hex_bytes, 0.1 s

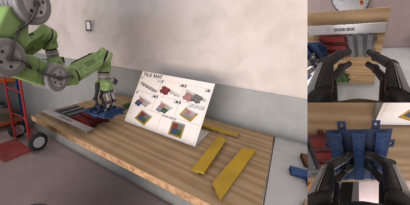R -232 352 959, 1 100 0, 84 -1 -54, 24, tips 19 -19 147, 18 21 146, -18 21 146, -18 -19 146. L -480 261 1038, 15 98 13, -79 4 62, 35, tips 18 26 147, 18 -25 146, -18 -26 146, -18 26 146. Base. Camera 1227, 2 31 95, 100 -6 0

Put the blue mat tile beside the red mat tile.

8BA6DC809800800800EE1800800800800800800800800800800800800800800800800800800B8C800800800800800800800800800800800800800800800
